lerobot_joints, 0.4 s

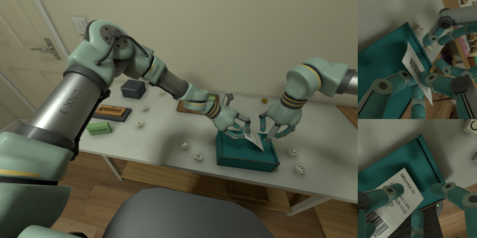R joints 109 44 -113 101 -108 94 -7, 507 -254 951, 1 -2 -100, -84 -54 0, 42, tips 0 -29 147, 25 14 147, -25 14 147. L joints 109 6 -134 93 -132 -18 63, 502 -164 951, 3 -83 -56, 2 -56 83, 0, tips 0 10 145, 5 -1 146, -6 -2 146. Torso joints 335. Base. Camera 107 12 1372, 70 14 -70, 19 -98 0
{"right_j1.pos": 109.5, "right_j2.pos": 43.6, "right_j3.pos": -113.3, "right_j4.pos": 101.1, "right_j5.pos": -107.7, "right_j6.pos": 93.8, "right_j7.pos": -7.4, "right_grip.pos": 29, "right_thumb_x.pos": 0.0, "right_thumb_y.pos": -29.2, "right_thumb_z.pos": 146.6, "right_index_x.pos": 24.6, "right_index_y.pos": 14.3, "right_index_z.pos": 146.8, "right_middle_x.pos": -24.7, "right_middle_y.pos": 14.3, "right_middle_z.pos": 146.5, "left_j1.pos": 109.0, "left_j2.pos": 5.7, "left_j3.pos": -134.2, "left_j4.pos": 92.8, "left_j5.pos": -131.7, "left_j6.pos": -17.6, "left_j7.pos": 62.6, "left_grip.pos": 0, "left_thumb_x.pos": 0.0, "left_thumb_y.pos": 10.2, "left_thumb_z.pos": 145.3, "left_index_x.pos": 5.2, "left_index_y.pos": -1.4, "left_index_z.pos": 146.1, "left_middle_x.pos": -5.6, "left_middle_y.pos": -1.7, "left_middle_z.pos": 145.7, "t1.pos": 334.9, "forward.pos": 0.0, "left.pos": 0.0, "turn_left.pos": 0.0}

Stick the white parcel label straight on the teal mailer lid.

{"right_j1.pos": 109.5, "right_j2.pos": 43.7, "right_j3.pos": -113.3, "right_j4.pos": 101.1, "right_j5.pos": -107.6, "right_j6.pos": 93.8, "right_j7.pos": -7.4, "right_grip.pos": 29, "right_thumb_x.pos": 0.0, "right_thumb_y.pos": -29.7, "right_thumb_z.pos": 146.2, "right_index_x.pos": 24.9, "right_index_y.pos": 14.6, "right_index_z.pos": 146.9, "right_middle_x.pos": -24.7, "right_middle_y.pos": 14.5, "right_middle_z.pos": 147.1, "left_j1.pos": 108.9, "left_j2.pos": 5.9, "left_j3.pos": -134.0, "left_j4.pos": 92.9, "left_j5.pos": -131.4, "left_j6.pos": -17.3, "left_j7.pos": 62.1, "left_grip.pos": 1, "left_thumb_x.pos": 0.0, "left_thumb_y.pos": -0.4, "left_thumb_z.pos": 139.5, "left_index_x.pos": -11.5, "left_index_y.pos": 6.5, "left_index_z.pos": 135.2, "left_middle_x.pos": 10.3, "left_middle_y.pos": 6.1, "left_middle_z.pos": 134.9, "t1.pos": 334.9, "forward.pos": 0.0, "left.pos": 0.1, "turn_left.pos": 0.0}
